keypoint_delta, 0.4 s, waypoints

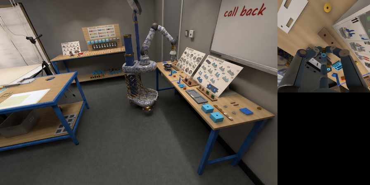R 451 568 1729, 0 100 1, 44 1 -90, 11, tips 0 -12 146, 11 6 146, -13 8 146. Base. Camera 1392, -5 53 85, 100 9 0

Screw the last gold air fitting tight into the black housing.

R490495491495501477505500521t500509496i488494493m512492493 B500500500
